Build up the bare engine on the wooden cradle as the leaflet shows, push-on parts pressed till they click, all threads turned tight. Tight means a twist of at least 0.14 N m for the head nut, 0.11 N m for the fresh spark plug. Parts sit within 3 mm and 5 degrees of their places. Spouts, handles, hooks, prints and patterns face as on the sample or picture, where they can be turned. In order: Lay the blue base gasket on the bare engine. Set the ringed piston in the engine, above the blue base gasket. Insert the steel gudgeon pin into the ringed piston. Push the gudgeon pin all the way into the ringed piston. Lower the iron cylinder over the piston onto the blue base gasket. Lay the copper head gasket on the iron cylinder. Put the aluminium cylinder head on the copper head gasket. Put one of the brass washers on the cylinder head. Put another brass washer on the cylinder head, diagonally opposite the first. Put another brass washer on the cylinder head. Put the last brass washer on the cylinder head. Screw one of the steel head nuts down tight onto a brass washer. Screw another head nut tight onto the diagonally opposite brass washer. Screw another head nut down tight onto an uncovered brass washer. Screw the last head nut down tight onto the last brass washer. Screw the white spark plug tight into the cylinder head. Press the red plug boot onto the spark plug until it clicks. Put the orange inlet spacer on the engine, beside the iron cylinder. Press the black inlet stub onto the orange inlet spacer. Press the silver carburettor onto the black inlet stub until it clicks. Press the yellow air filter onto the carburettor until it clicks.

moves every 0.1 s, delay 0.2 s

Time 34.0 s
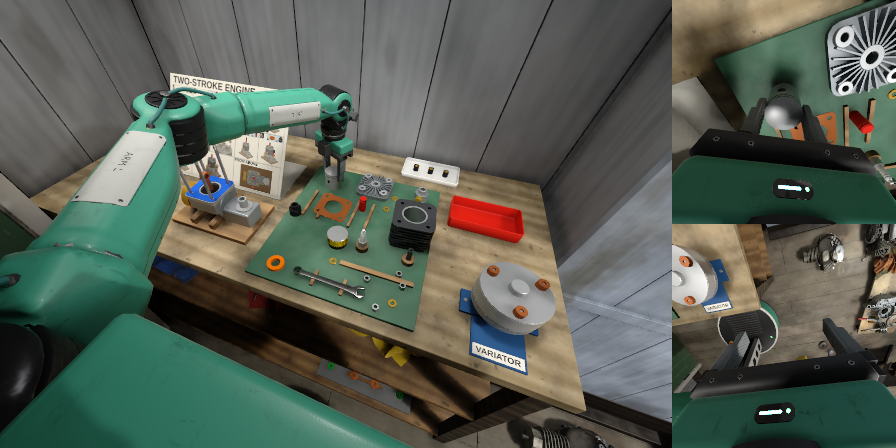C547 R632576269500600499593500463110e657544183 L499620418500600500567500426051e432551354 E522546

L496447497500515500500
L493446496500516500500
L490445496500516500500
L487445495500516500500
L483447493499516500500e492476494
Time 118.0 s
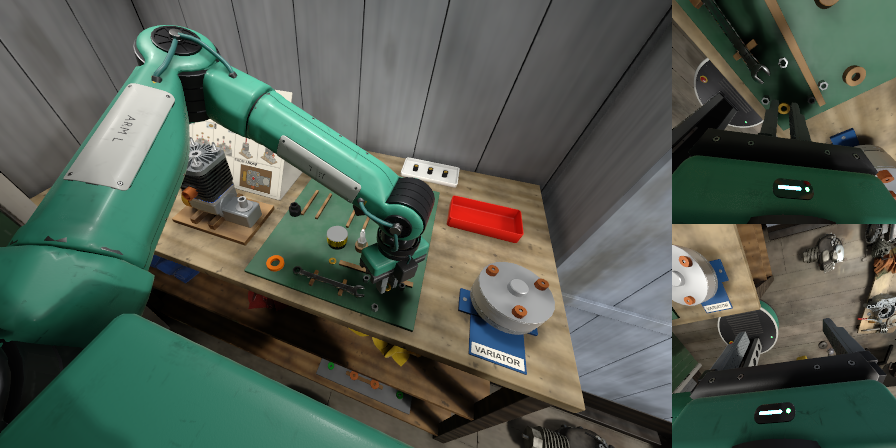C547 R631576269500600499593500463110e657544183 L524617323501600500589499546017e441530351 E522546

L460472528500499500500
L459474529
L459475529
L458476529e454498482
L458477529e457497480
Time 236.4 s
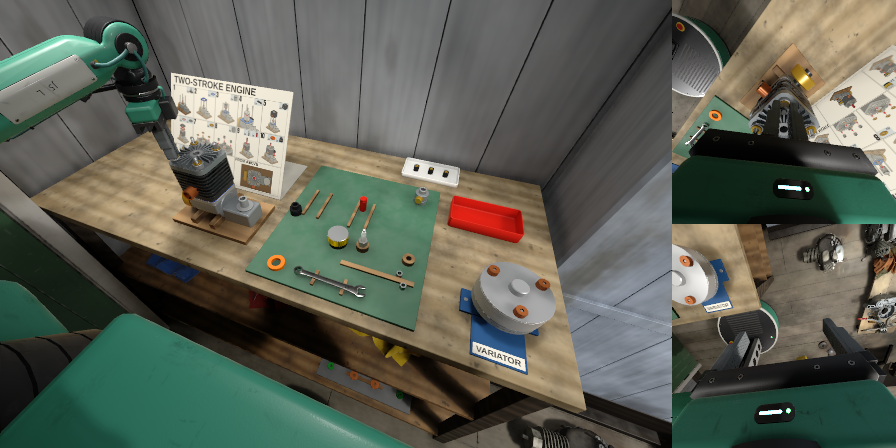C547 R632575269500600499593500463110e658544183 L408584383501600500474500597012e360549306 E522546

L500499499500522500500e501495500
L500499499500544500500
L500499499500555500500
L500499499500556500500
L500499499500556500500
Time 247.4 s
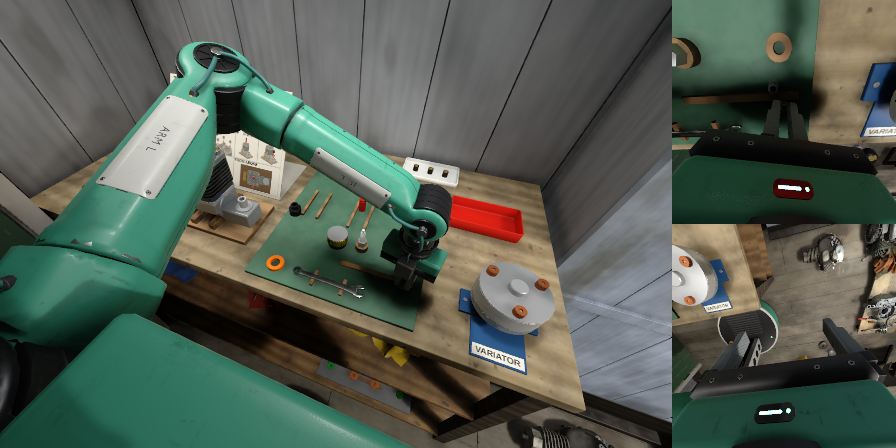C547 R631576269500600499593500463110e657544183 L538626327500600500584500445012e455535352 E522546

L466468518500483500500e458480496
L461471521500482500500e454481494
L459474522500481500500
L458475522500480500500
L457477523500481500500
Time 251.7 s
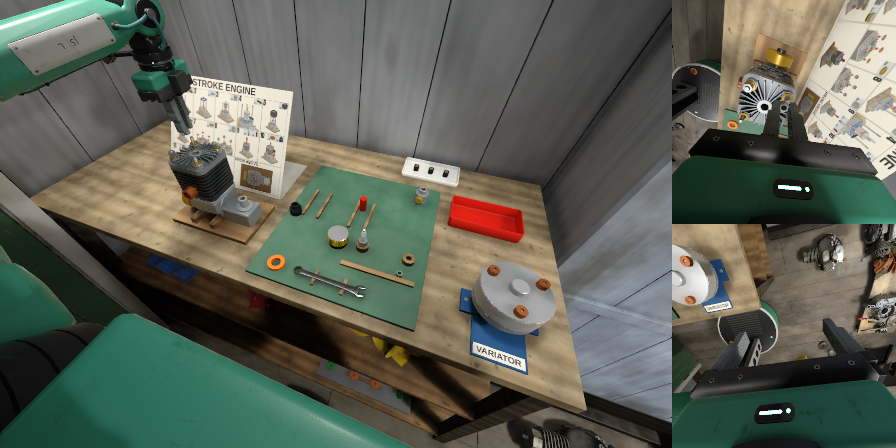C547 R632575269500600499593500463110e658544183 L413576397502600500519500598012e369534316 E522546

L501504501
L500505500
L500505499
L500505499
L500505499
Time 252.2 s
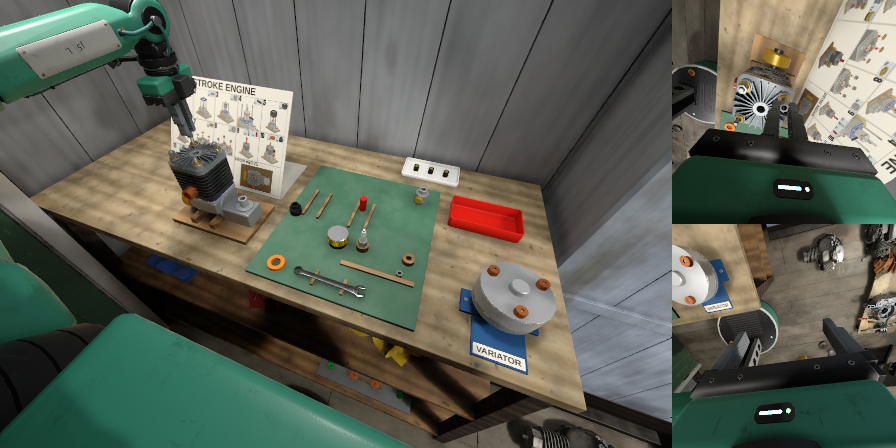C547 R632575269500600499593500463110e658544183 L413578398501600500519500598012e370534316 E522546

L500505499
L500504499
L500504499
hold
hold
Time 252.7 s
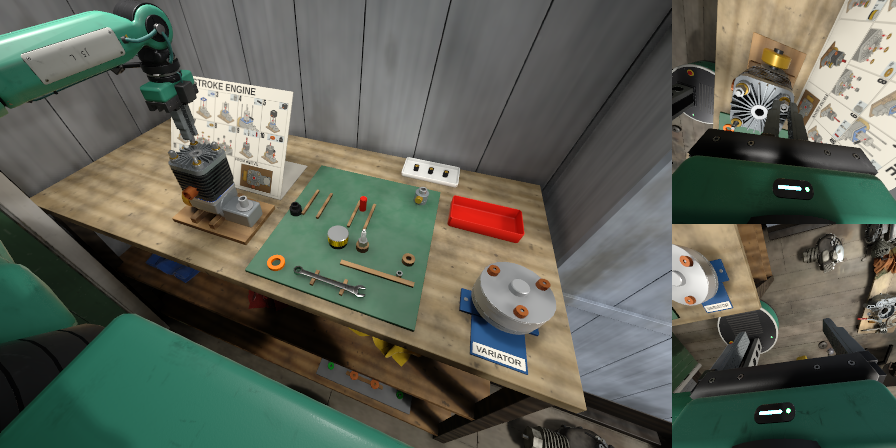C547 R632575269500600499593500463110e658544183 L413580398501600500519499598012e369535317 E522546

L500503499500522500500
L500503499500544500500
L500503499500554500500e501501502
L500503499500555500500
L500502499500556500500
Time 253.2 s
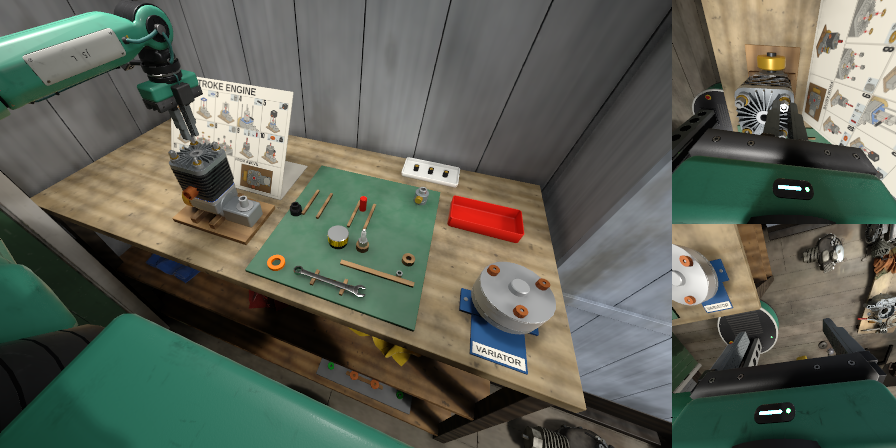C547 R632575269500600499593500463110e658544184 L413581398501600500563499578012e369536317 E522546

L500502499500556500500
L500502499500555500500e501500501
L500502499500555500500
L500502499500556500500
L500502499500556500500
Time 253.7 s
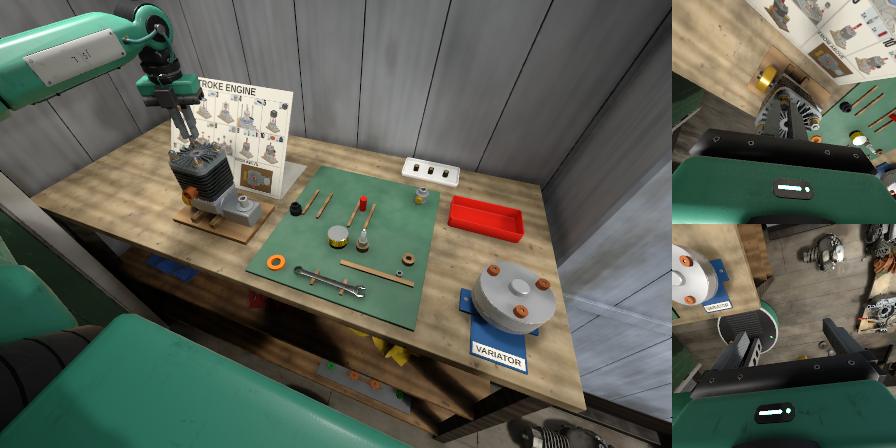C547 R632575269500600499593500463110e658544184 L413580398501600500600499491012e369536317 E522546

L500502499500555500500e501501502
L500502499500555500500
L500502499500556500500
L500502499500556500500e501500501
L500502499500555500500
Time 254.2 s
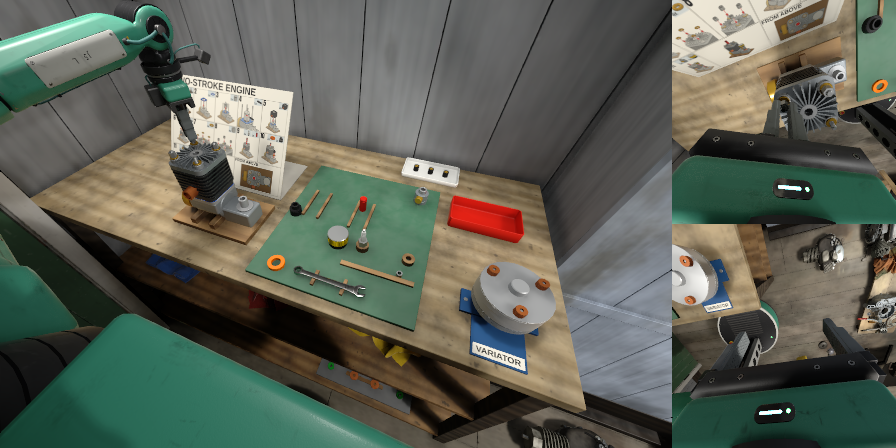C547 R632575269500600499593500463110e658544184 L413581398501600500548500412012e369538317 E522546

L500502499500555500500
L500501499500556500500
L500501499500556500500e501499501
L500501499500555500500
L500501499500555500500
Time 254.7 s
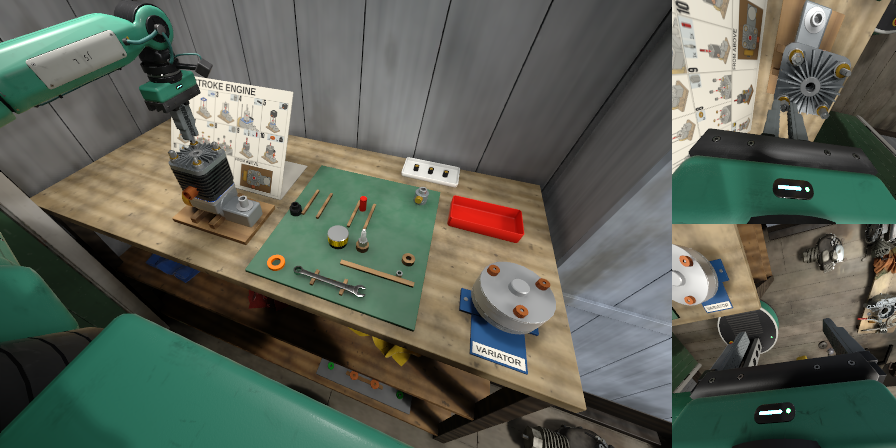C547 R632575269500600499593500463110e658544183 L413581398501600500462501407012e369538317 E522546

L500501499500556500500
L500501499500556500500e501500501
L500501499500555500500
L500501499500552500510
L500501499500534500500
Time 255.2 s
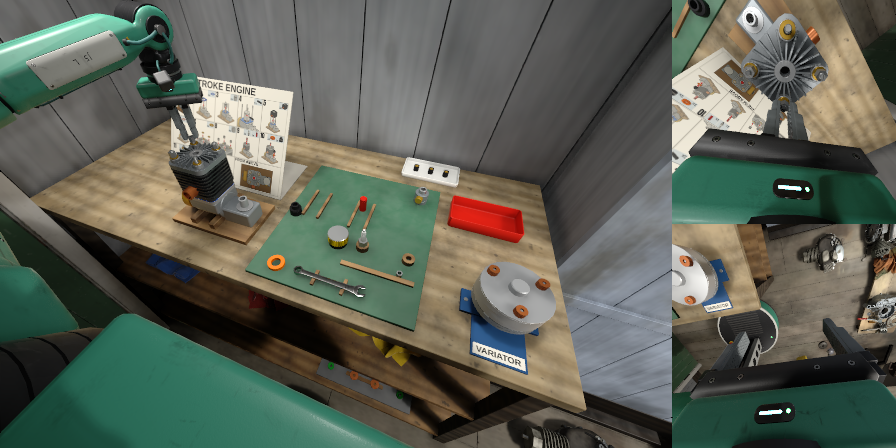C547 R632575269500600499593500463110e658544183 L413581398501600500401501490012e369539317 E522546

hold
hold
L500498499500497500500
L500498499500478500500e501496500
L500499499500457500500
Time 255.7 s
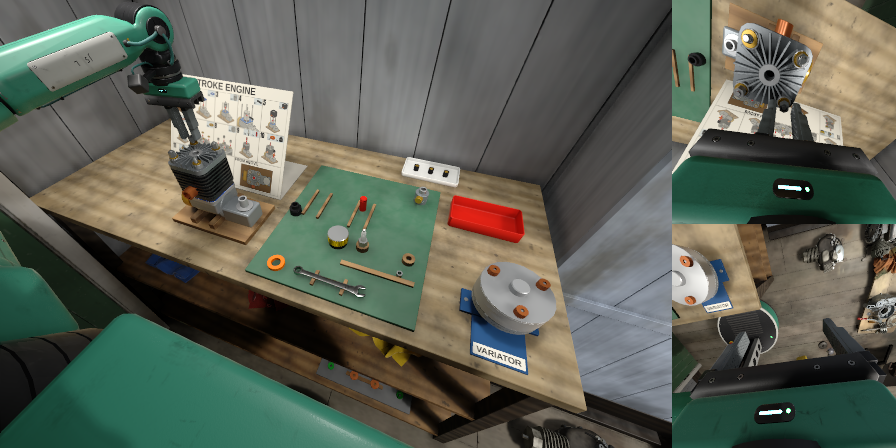C547 R632575269500600499593500463110e658544183 L413581398501600500402501518022e369539317 E522546

L500499499500446500500
L500499499500444500500
L500499499501444500500e501496500
L500499499501444500500
L500498499500444500500
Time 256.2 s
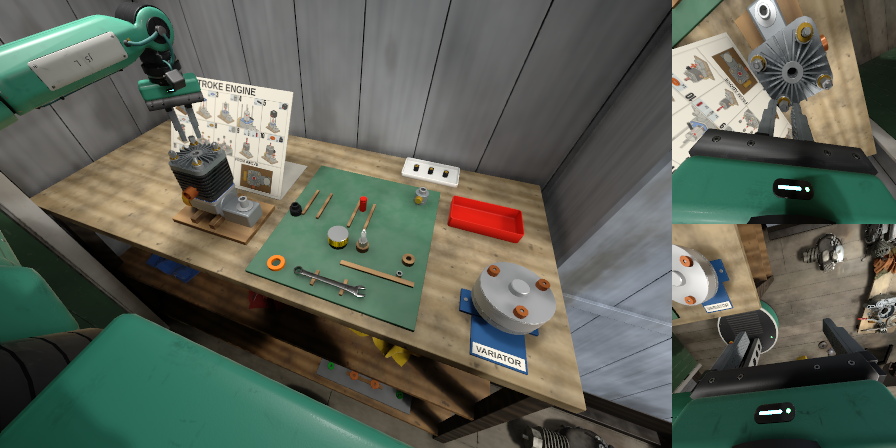C547 R632575269500600499593500463110e658544183 L414581398501600500418501443022e369539317 E522546

L500499499500444499500
L500500499500444500500e501497500
L499500499500444500500
L500498499500444500500
L500499499500443500500
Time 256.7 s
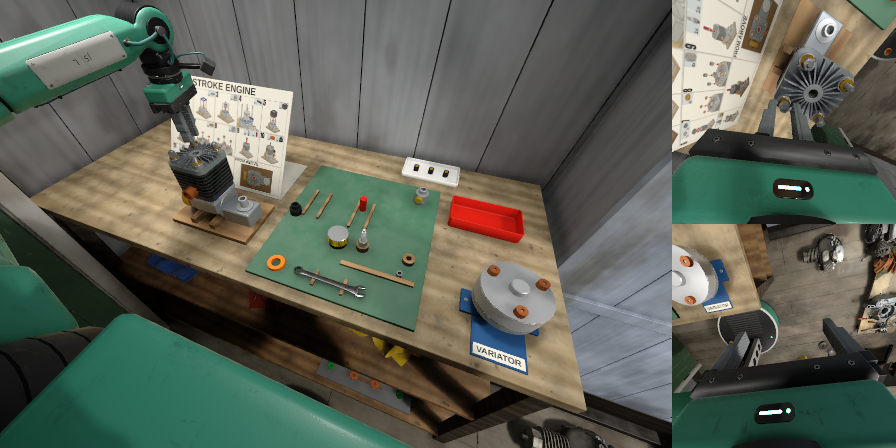C547 R632575269500600499593500463110e658544183 L414581398501600500514500401022e369537317 E522546

L500499499500443500500e501497500
L500499499500444500500
L500499499501444500500
L500499499500444500500e501497500
L499499499500444500500
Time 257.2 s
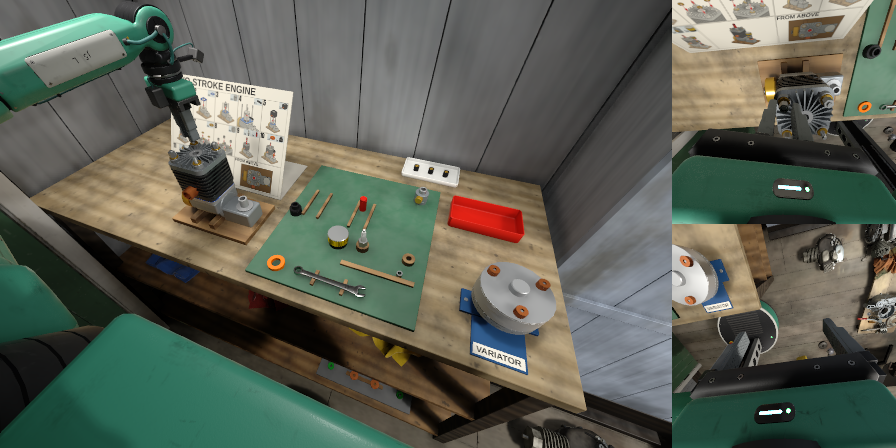C547 R632575269500600499593500463110e658544183 L414581398501600500591499459022e369537317 E522546

L500498499500444500500
L500500498500444500500
L500499498500444500500e501496500
L499499499500444500500
L500498499500444500500
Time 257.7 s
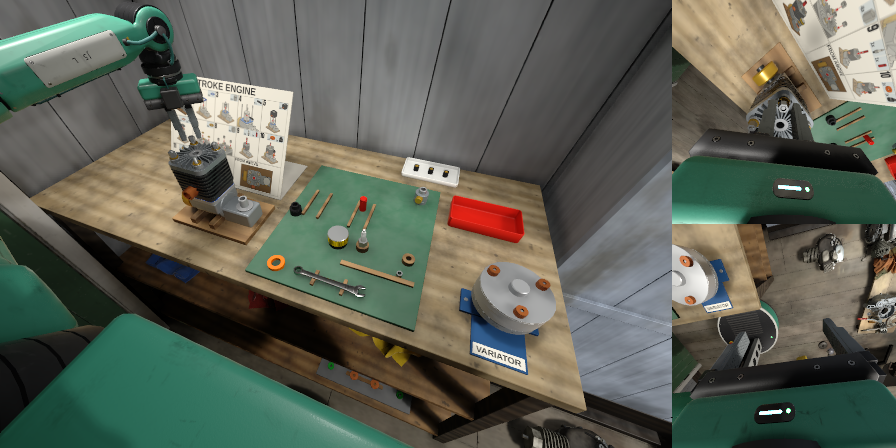C547 R632575269500600499593500463110e658544183 L414581398501600500588499547022e369537317 E522546

L500499499500444500500
L500499499500444500500e502496501
L500500499500443500500
L500499499500447500500
L500499498500466500500
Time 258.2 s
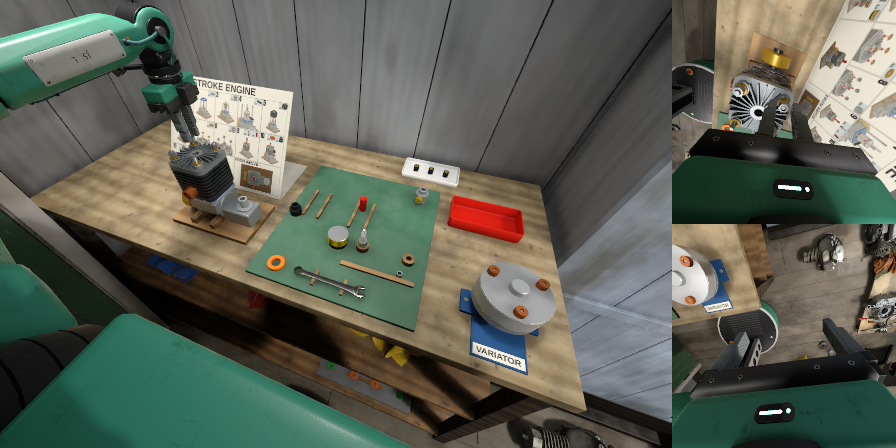C547 R632576269500600499593500463110e658544183 L414581398501600500498500600022e369535316 E522546

hold
L499499499500498500500
L499499499500500500478
hold
hold
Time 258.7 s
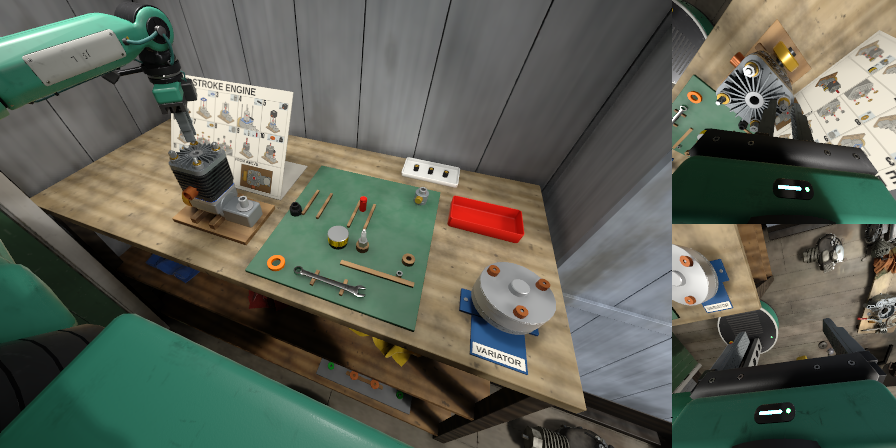C547 R632575269500600499593500463110e658544183 L413581398501600500468500595021e369535316 E522546

hold
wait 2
L500499499500522500500e502497501
L500499499500545500500
L500499499500556500500
L500499499500556500500
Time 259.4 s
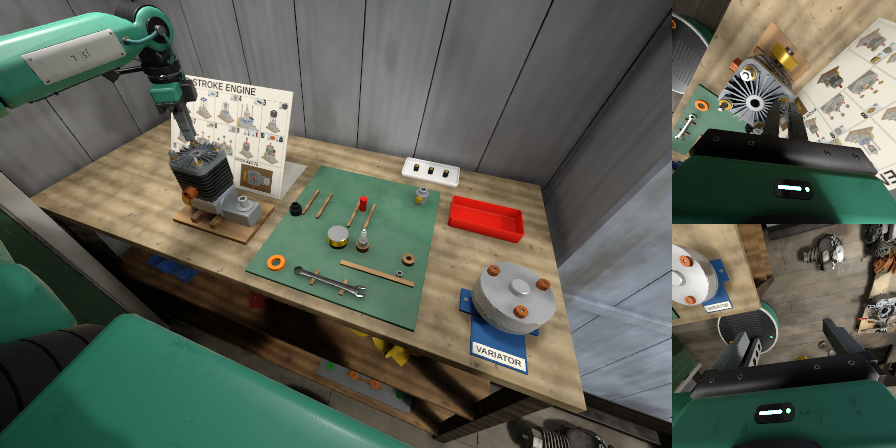C547 R632575269500600499593500463110e658544183 L414581398501600500498500600012e370535316 E522546

L500499499500556500500e501499501
L500499499500556500500
L500499499500556500500
L500499499500556500500
L500500499500556500500e501500501
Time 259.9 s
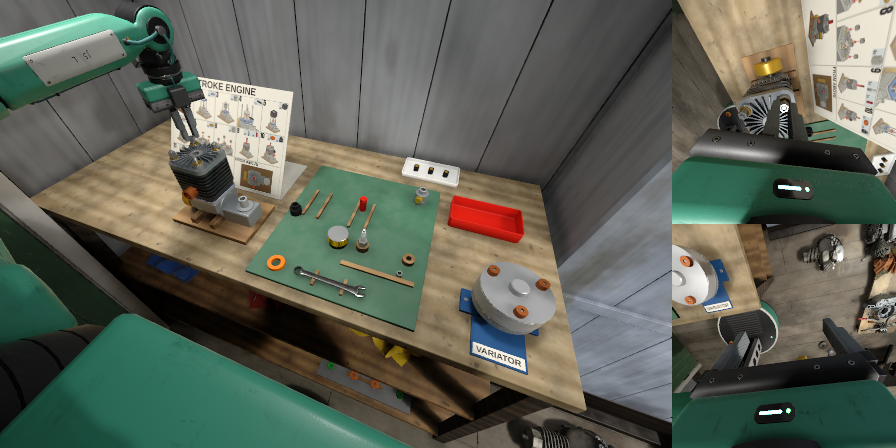C547 R632575269500600499593500463110e658544183 L414581398501600500583499555012e369536317 E522546

L500500499500556500500
L500500499500556500500
L500500499500556500500e501500501
L500500499500556500500
L500500499500557500500
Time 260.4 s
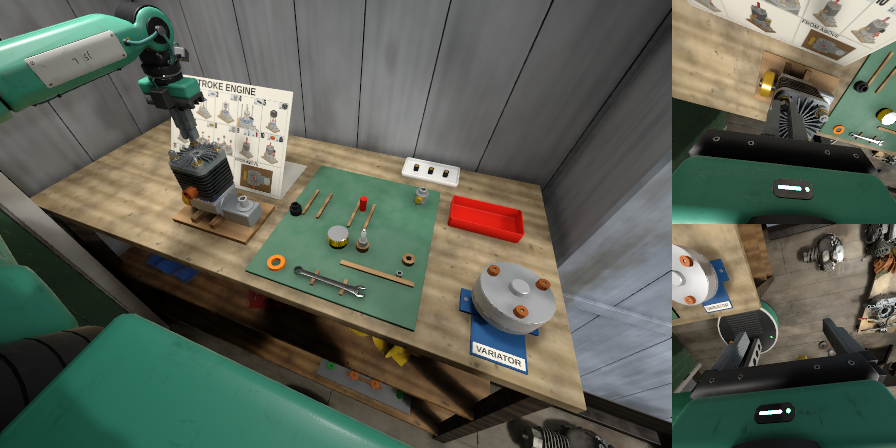C547 R632575269500600499593500463110e658544183 L414581398501600500591499460012e369537317 E522546

L500500499500557500500
L500500499500556500500e501499501
L500500499500556500500
L500500499500556500500
L500500499500556500500
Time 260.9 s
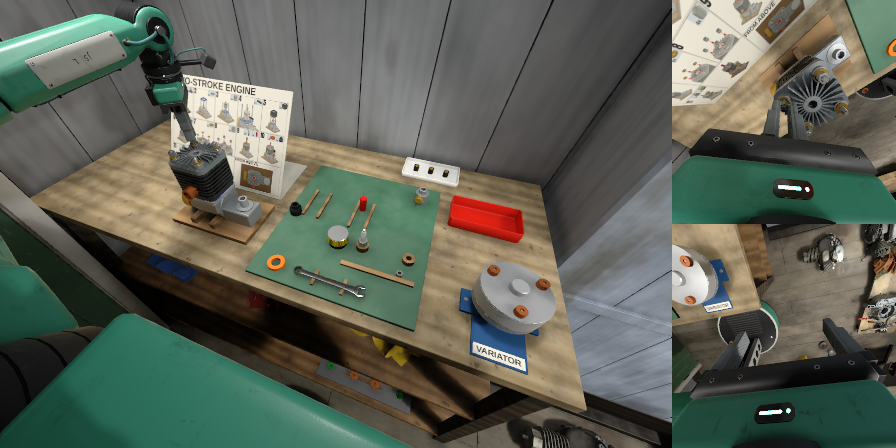C547 R632575269500600499593500463110e658544183 L413581398501600500514500401012e369537317 E522546

L500500499500556500500e501499501
L500500499500556500500
L500500499500556500500
L500500499500557500500
L500500499500557500500e501500501
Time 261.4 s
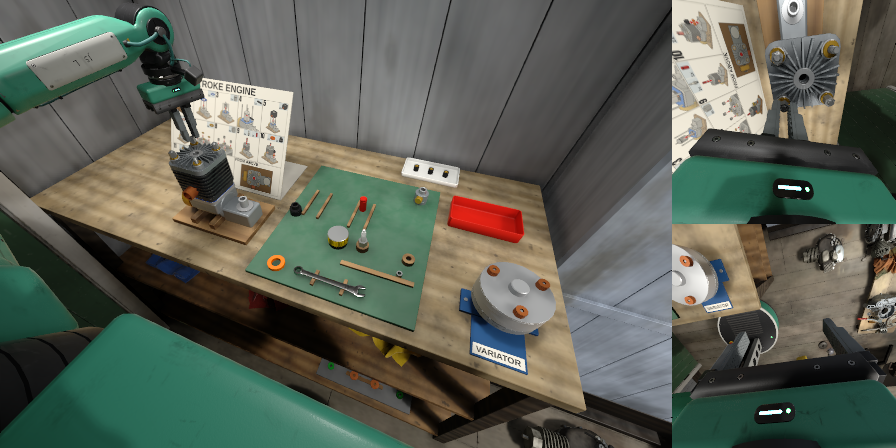C547 R632576269500600499593500463110e658544183 L413581398501600500431501427012e369538317 E522546

L500500499500556500500
L500500499500552500510
L500500499500534500500
L500499499500510500500
L500498499500480500500
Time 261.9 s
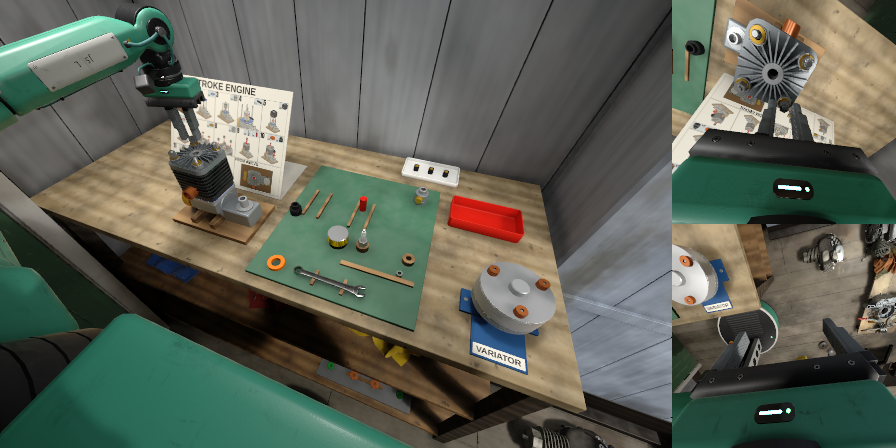C547 R632575269500600499593500463110e658544183 L414582398501600500401501515022e369539317 E522546

L500498499500457500500e501496500
L500499499500446500500
L500499499500444500500
L500499499500444500500e501498500
L500499499501443500500
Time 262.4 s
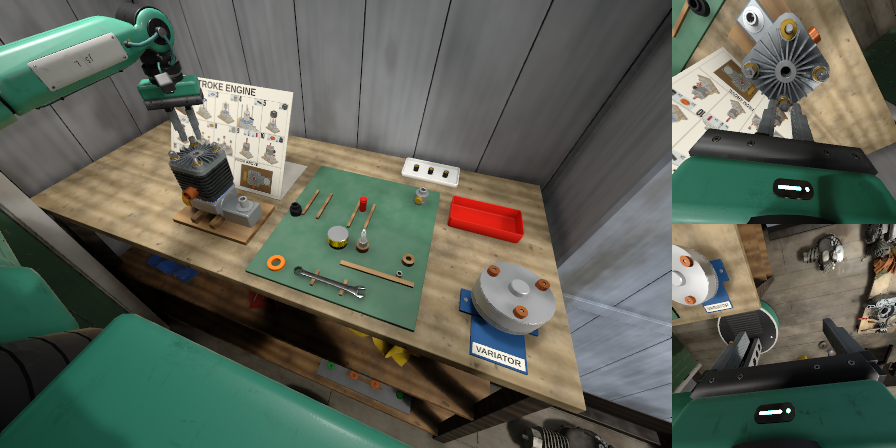C547 R632576269500600499593500463110e658544183 L414582398501600500408501461022e369539317 E522546

L500498499501443500500
L500499499500444500500e501497500
L499500499500444500500
L500499499500444500500
L500499499500444500500
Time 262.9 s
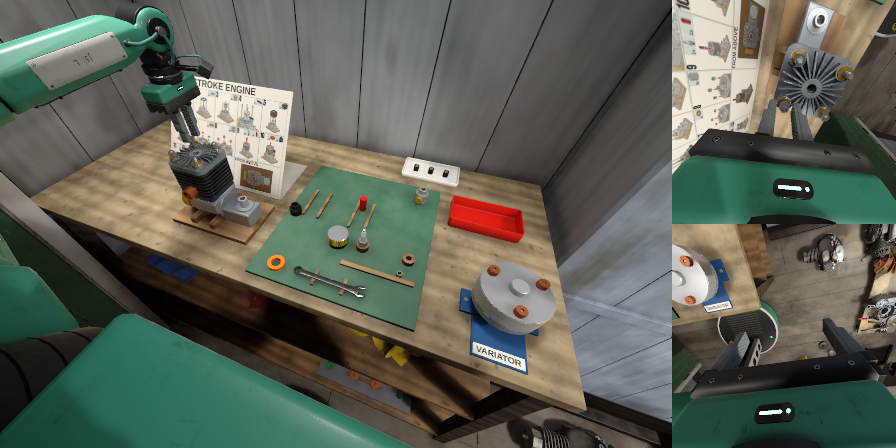C547 R632575269500600499593500463110e658544183 L414582398501600500484500401022e369538317 E522546

L500499499500444500500e501497500
L500499499500444500500
L500498499501444500500
L500499499501444500500e501497500
L499499499500444500500
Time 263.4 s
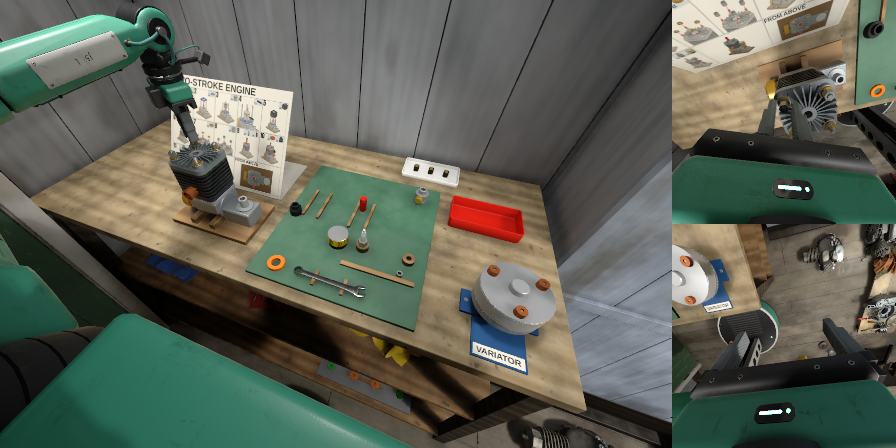C547 R632575269500600499593500463110e658544183 L414581398501600500581500442022e369537317 E522546

L500499498500444500500
L500499498500443500500
L499499499500443500500e501496500
L499499499500444500500
L500499499500444500500
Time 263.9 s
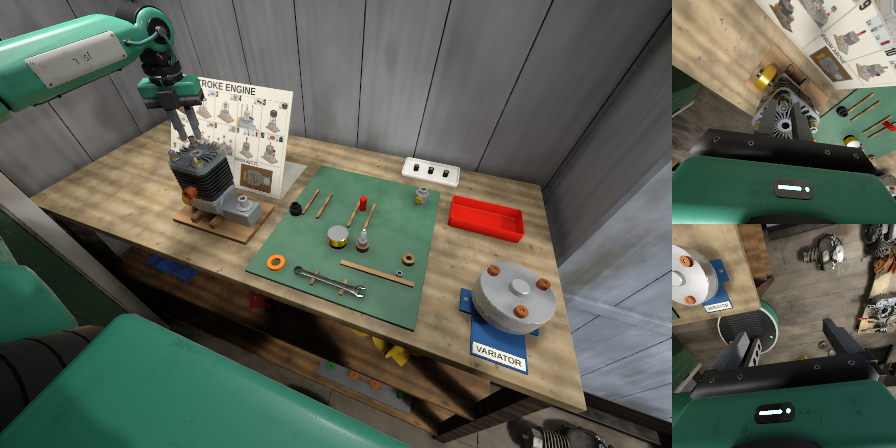C547 R632575269500600499593500463110e658544183 L413582398501600500592499538022e369536317 E522546

L500500499500444500500
L500499499500444500500e502496501
L500499499500444500500
L500498498500444500500
L500499498500447500500e501497500
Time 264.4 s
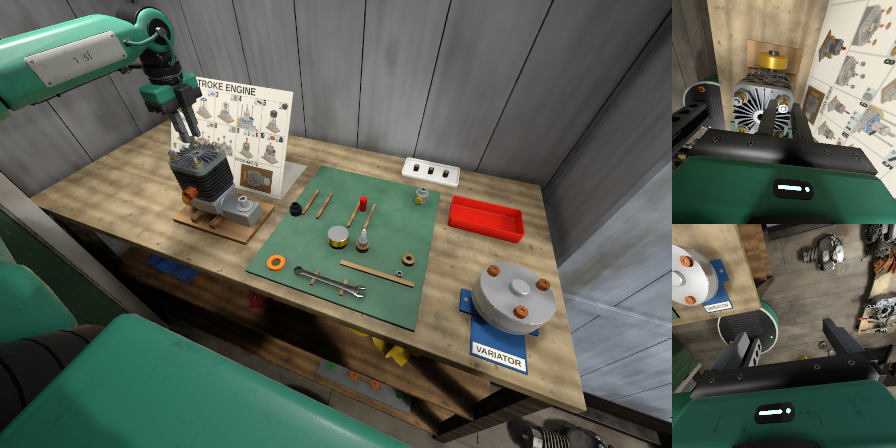C547 R632575269500600499593500463110e658544183 L414582398501600500518500598022e370535317 E522546

L499499499500466500500
L500499499500487500500
L500499499
L500499499501500500478
hold
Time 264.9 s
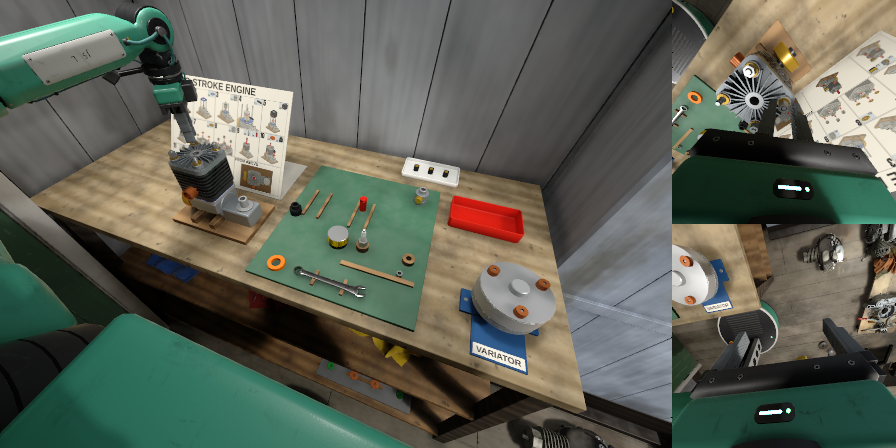C547 R632575269500600499593500463110e658544183 L414582398501600500468500595022e370535316 E522546

hold
hold
hold
hold
L500499499500522500500
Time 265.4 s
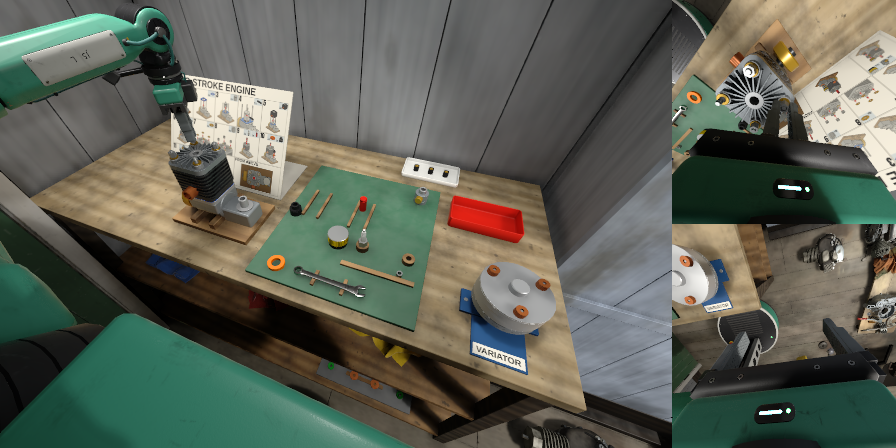C547 R632575269500600499593500463110e658544183 L414582398501600501468500595012e369535316 E522546

L500499499500545500500
L500499499500556500500
L500499499500556500500e502499502
L500499499500556500500
L500499499500556500500
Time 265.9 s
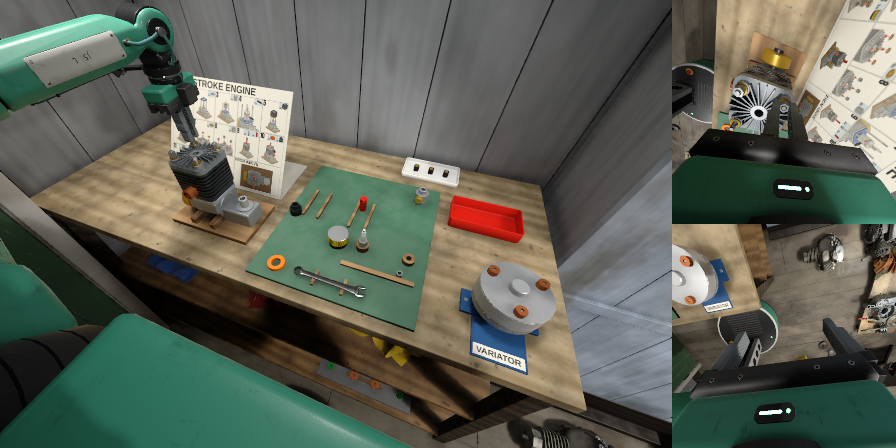C547 R632575269500600499593500463110e658544183 L414581398501600500537499593012e369536317 E522546

L500499499500556500500
L500499499501556500500e501498501
L500499499501556500500
L500499500500556500500
L500499500500557500500
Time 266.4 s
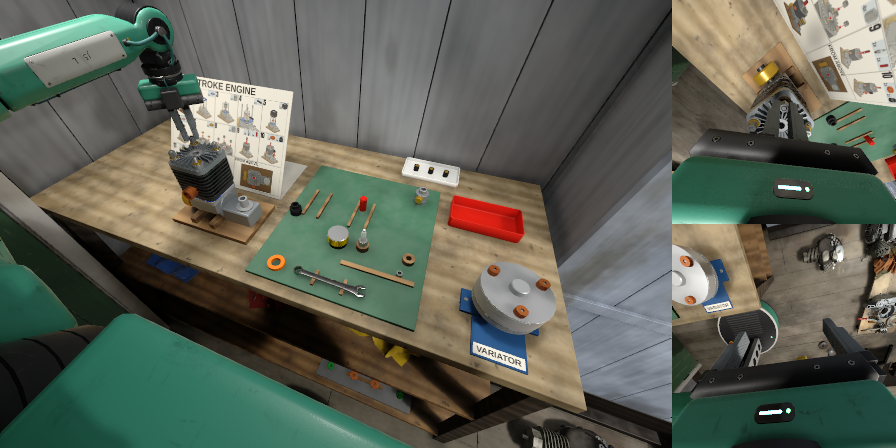C547 R632575269500600499593500463110e658544183 L414582398501600500598499519012e369536317 E522546

L500499500500557500500
L500499500501556500500e500500500
L500499499501556499500
L500499499500556500500
L500499499500556500500
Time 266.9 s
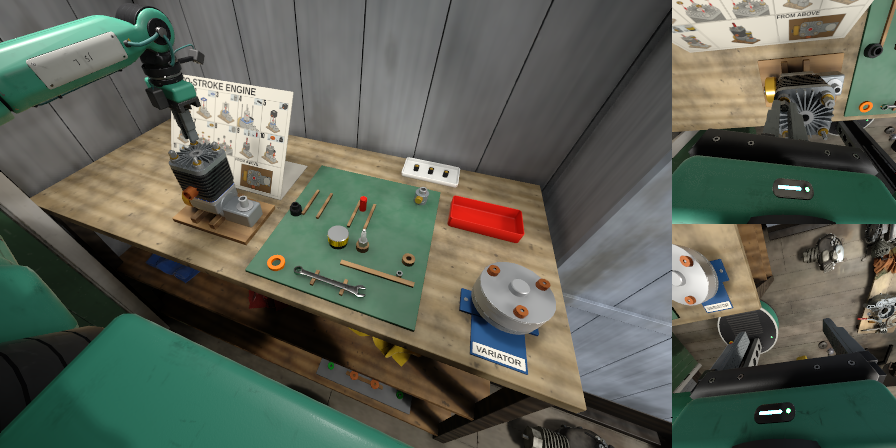C547 R632575269500600499593500463110e658544183 L413582398501600500575500434012e369537317 E522546

L501499499500556500500e501500501
L501499499500556500500
L501499499500556500500
L500499499500557500500e501499501
L500499499500557500500
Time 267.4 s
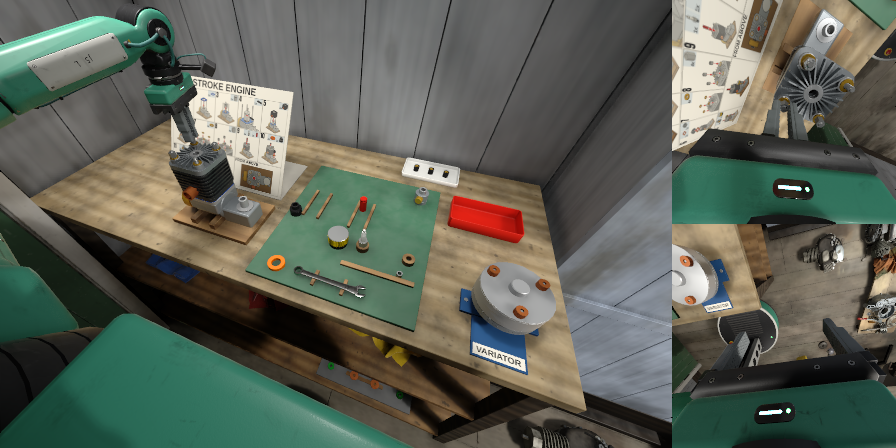C547 R632575269500600499593500463110e658544183 L414582398501600500475500403012e369539317 E522546

L500499499500556500500
L501499499500556500500
L501499499500556500500e502499502
L500499499500556500500
L500499499500553500510
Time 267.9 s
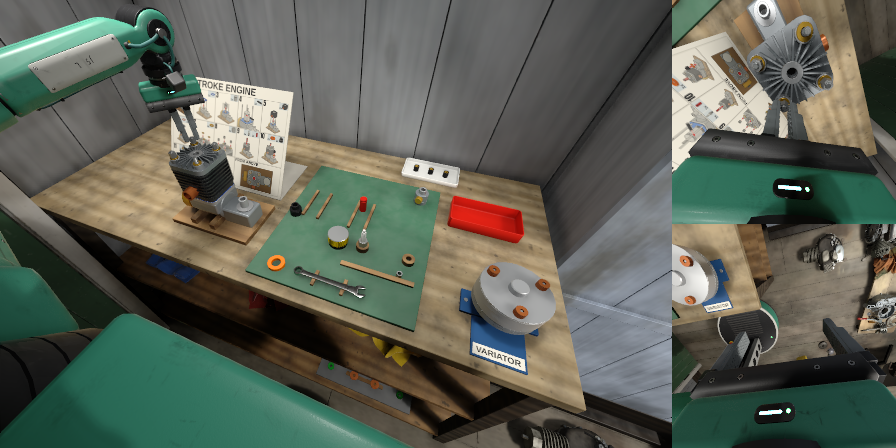C547 R632576269500600499593500463110e658544183 L414582398501600500408501461012e369539317 E522546

L500499499500534500500
L500500499500513500500
L500500499500502500500
L500499499500496500500
L500499499500478500500e501497500
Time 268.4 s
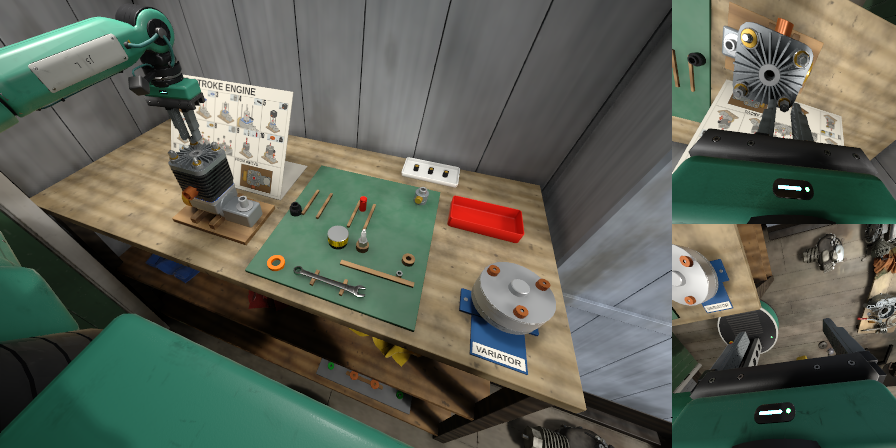C547 R632575269500600499593500463110e658544183 L414582398501600500402501520022e369540317 E522546

L500499499500457500500
L500499498500446500500
L500498499500444500500e501497500
L499499499500444500500
L500498499500444500500
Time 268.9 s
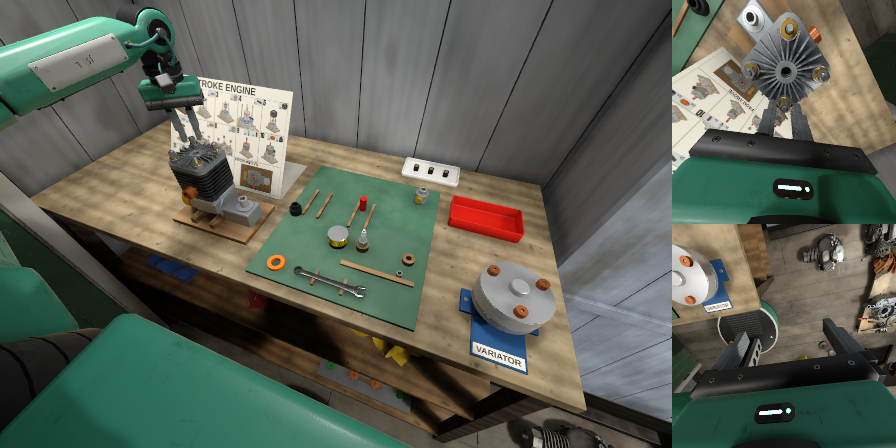C547 R632575269500600499593500463110e658544183 L414582398501600500408501461022e369539317 E522546

L500499499500444500500e501498500
L500499499500444500500
L500499499500444500500
L500499499501443500500e500497499
L499499499501443500500
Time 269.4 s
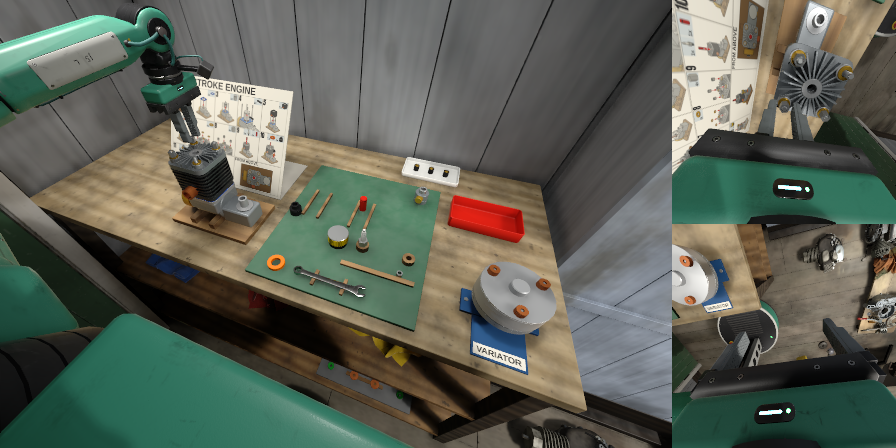C547 R632575269500600499593500463110e658544183 L414582398501600500494500400022e369538317 E522546

L499499499500444500500
L500499498500444500500
L500499499500444500500e501497500
L500499499500444500500
L500499499500444500500
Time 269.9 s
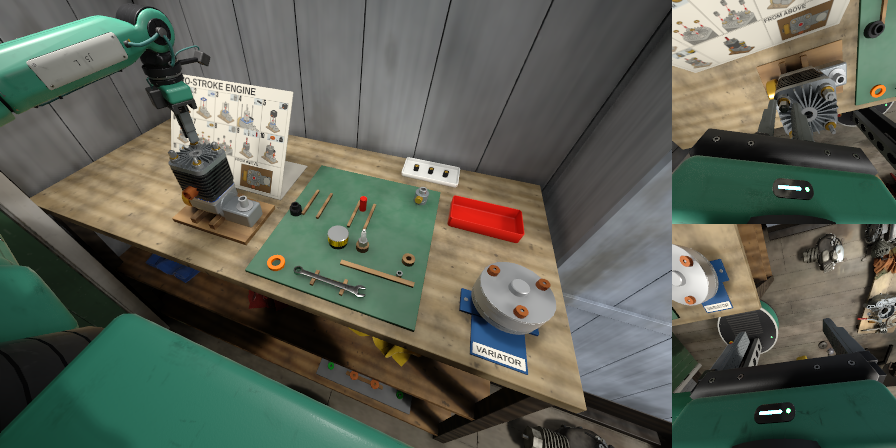C547 R632575269500600499593500463110e658544183 L414582398501600500581499442022e369537317 E522546

L500499499500444500500e501497500
L499499499500444500500
L500498499501444500500
L500499498500444500500
L500499498500444500500e502496501
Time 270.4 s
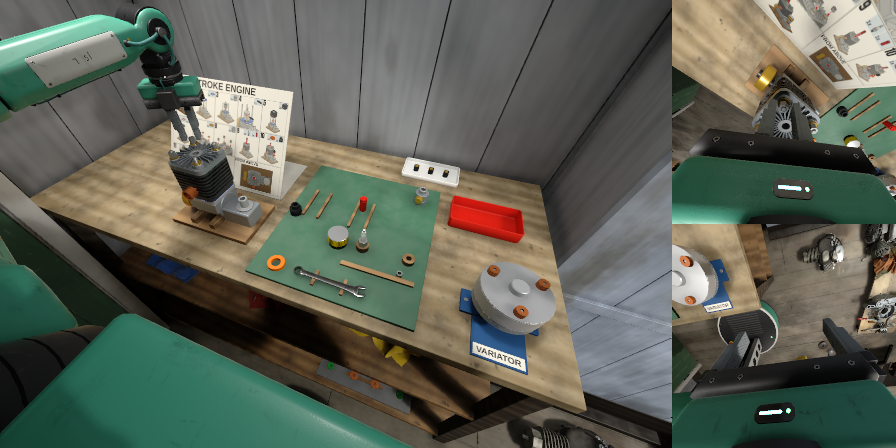C547 R632575269500600499593500463110e658544183 L413582398501600500596499528022e369536317 E522546

L500499499500444500500
L500499499500443500500
L500499499500443500500
L499499499500444500500e501496500
L500499499500448500500
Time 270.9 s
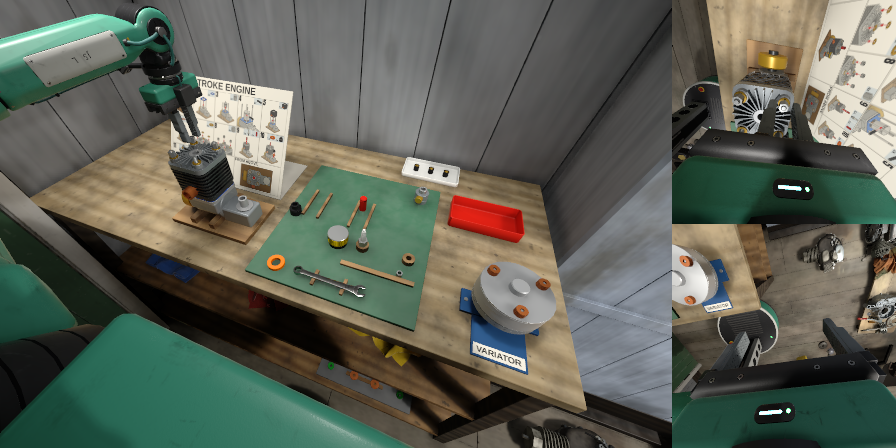C547 R632575269500600499593500463110e658544183 L414582398501600500518500598022e369536317 E522546

L500499499500466500500
hold
hold
L500499499500500500478
hold
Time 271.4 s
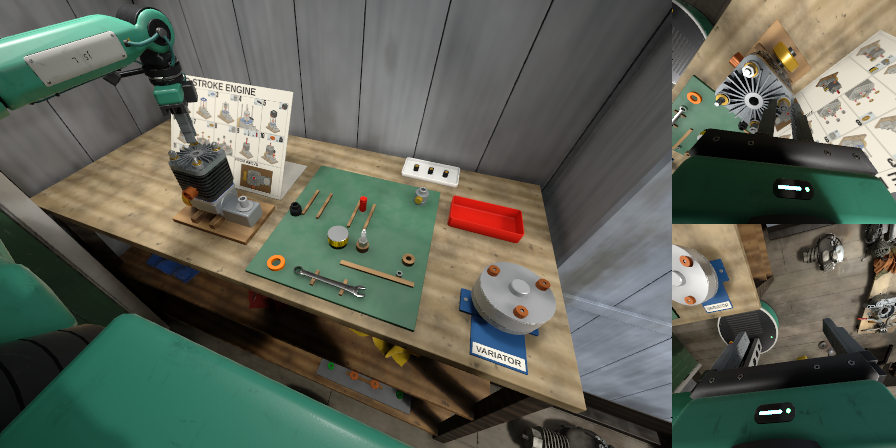C547 R632575269500600499593500463110e658544183 L414582398501600500468500595022e369535316 E522546

hold
hold
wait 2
L500499499501522500500
L500499499501545500500
L500499499500556500500e501499501
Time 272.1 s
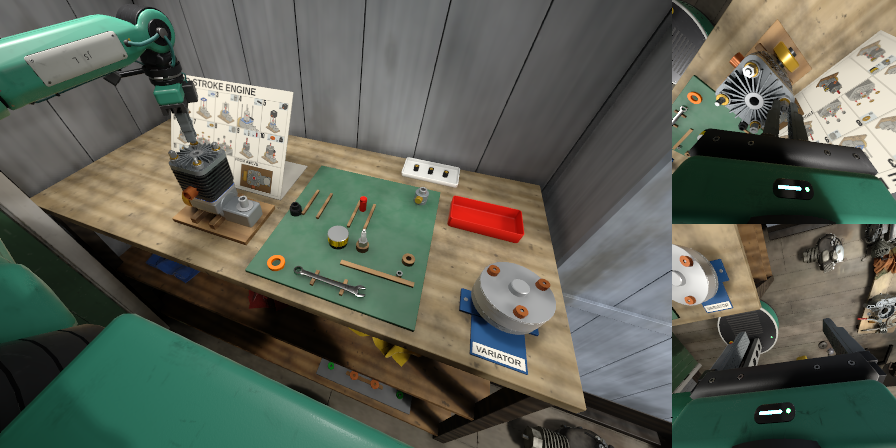C547 R632575269500600499593500463110e658544183 L414582398501600500478500598012e369536317 E522546

L500499499500556500500
L500499499500556500500
L500499499500556500500
L500499500500556500500e501501501
L500499500500556500500
